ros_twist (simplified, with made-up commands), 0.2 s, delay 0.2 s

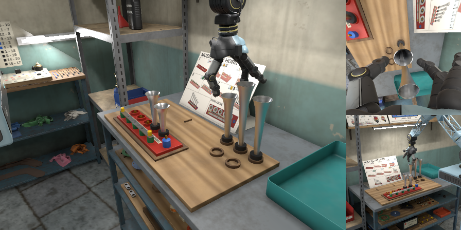R 811 3 239, 8 -1 -100, 98 -20 8, 73, tips 0 -49 176, 30 124 157, 0 47 178, -30 118 163. Base. Camera 211 -593 523, 48 77 -42, 84 -54 -4

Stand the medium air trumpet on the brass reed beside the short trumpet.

twist: {linear: {x: 0.006, y: -0.005, z: -0.079}, angular: {x: 0.00, y: 0.00, z: 0.00}}
gripper: {position: 0.073}
thumb: {thumb_x: 0.000, thumb_y: 0.000, thumb_z: 0.000}
index: {index_x: 0.000, index_y: 0.000, index_z: 0.000}
middle: {middle_x: 0.000, middle_y: 0.000, middle_z: 0.000}
ring: {ring_x: 0.000, ring_y: 0.000, ring_z: 0.000}
cmd_vel: {linear: {x: 0.000, y: 0.000}, angular: {z: 0.00}}
